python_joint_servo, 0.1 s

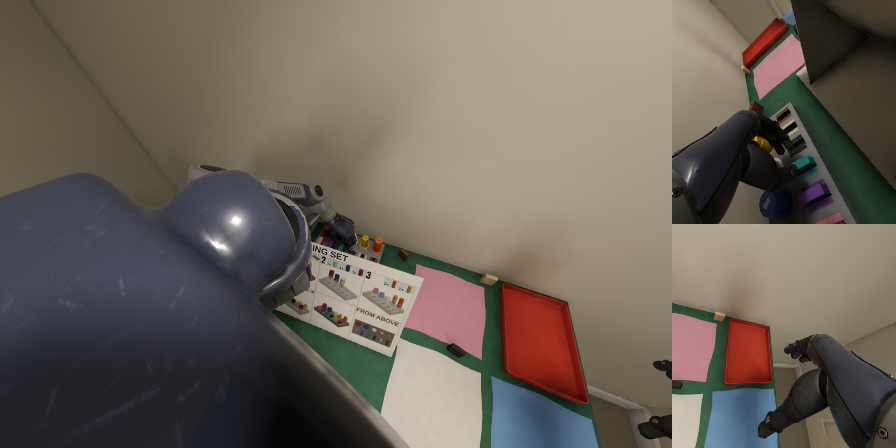R joints 59 57 -62 119 44 -98 34, 461 -239 377, 0 0 -100, 100 0 0, 96, tips 15 -12 123, 21 106 124, 4 106 125, -13 107 122, -28 104 102. L joints 85 69 -122 67 129 -49 -101, 379 407 88, 2 0 -100, -50 87 -1, 21, tips 15 -29 125, 24 -65 125, 6 -65 125, -10 -41 66, -21 -39 60. Torso joints 727. Base. Head 52 52. Camera 79 60 801, 38 48 -79, 79 -62 0
right.servo_j([1.036, 0.995, -1.083, 2.079, 0.768, -1.714, 0.594])
right.gripper.move(0.096)
right.move_thumb(0.015, -0.012, 0.123)
right.move_index(0.021, 0.106, 0.124)
right.move_middle(0.004, 0.106, 0.125)
right.move_ring(-0.013, 0.107, 0.122)
right.move_little(-0.028, 0.104, 0.102)
left.servo_j([1.489, 1.210, -2.132, 1.174, 2.253, -0.852, -1.765])
left.gripper.move(0.021)
left.move_thumb(0.015, -0.029, 0.125)
left.move_index(0.024, -0.065, 0.125)
left.move_middle(0.006, -0.065, 0.125)
left.move_ring(-0.010, -0.041, 0.066)
left.move_little(-0.021, -0.039, 0.060)
torso.move(0.727)
base.move(0.000, 0.000, 0.000)
head.move(0.906, 0.909)

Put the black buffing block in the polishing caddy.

right.servo_j([1.036, 0.995, -1.084, 2.078, 0.767, -1.713, 0.593])
left.servo_j([1.460, 1.234, -2.128, 1.209, 2.245, -0.833, -1.693])
left.gripper.move(0.023)
left.move_thumb(0.015, -0.028, 0.125)
left.move_middle(0.006, -0.067, 0.125)
left.move_ring(-0.010, -0.041, 0.065)
